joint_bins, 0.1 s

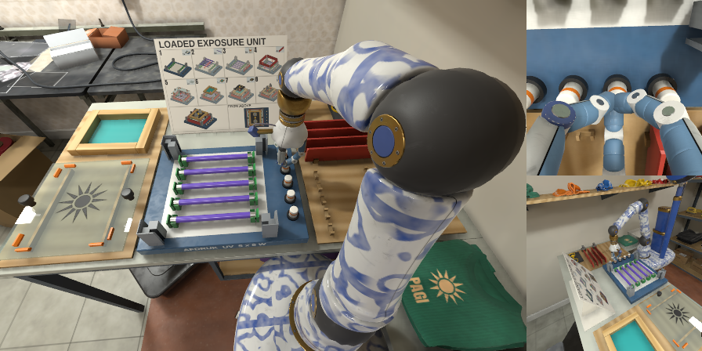R joints 10 7 18 112 -1 62 40, 431 45 81, -2 2 -100, 85 -53 -2, 0, tips 0 -5 146, 4 3 144, -5 2 144. Torso joints 364. Base. Head -5 53. Camera 12 145 580, 60 -5 -80, -9 -100 0

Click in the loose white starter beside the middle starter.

127 132 128 120 127 133 129 119 128 128 128 128 128 128 128 128 128 128 128 128 128 128 128
